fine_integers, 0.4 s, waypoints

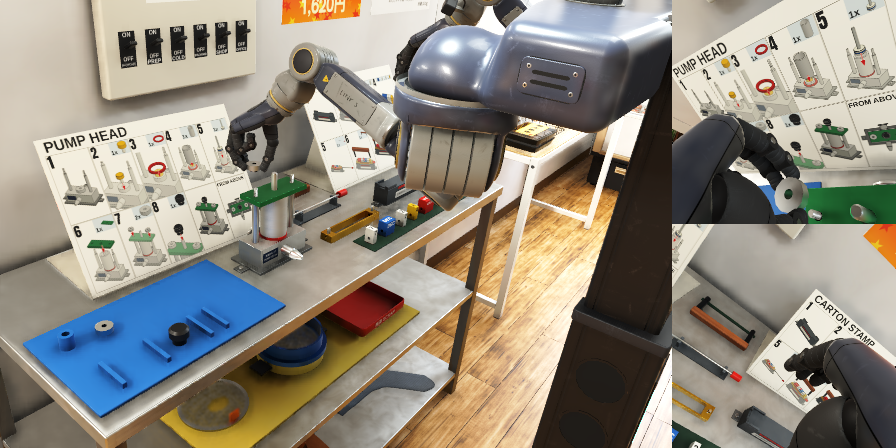R 446 -353 351, 0 0 -100, 100 0 0, 96, tips 15 -12 123, 21 106 124, 4 106 125, -13 107 122, -28 104 102. L 583 10 215, 0 0 -100, -90 -44 0, 22, tips 15 -26 124, 24 -63 126, 6 -63 125, -10 -43 56, -22 -42 51. Base. Camera -182 752 643, 53 -71 -46, -78 -63 7
44594,-35329,35121,-22190,-22183,-11,9600,1494,-1202,12307,2112,10563,12425,394,10631,12533,-1255,10667,12163,-2814,10435,10223,58323,1046,21538,-26669,16532,33,2178,1530,-2626,12415,2365,-6339,12565,618,-6269,12525,-1015,-4304,5589,-2187,-4194,5059,0,0,0

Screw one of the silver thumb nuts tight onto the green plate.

44594,-35358,35096,-22198,-22193,-16,9600,1492,-1200,12307,2112,10562,12425,393,10631,12533,-1256,10666,12164,-2815,10434,10224,57808,-7077,21538,-27556,15063,41,678,1627,-3742,12168,2261,-5719,12381,605,-5765,12326,-1035,-4330,5582,-2146,-4192,5054,33,-16,-3
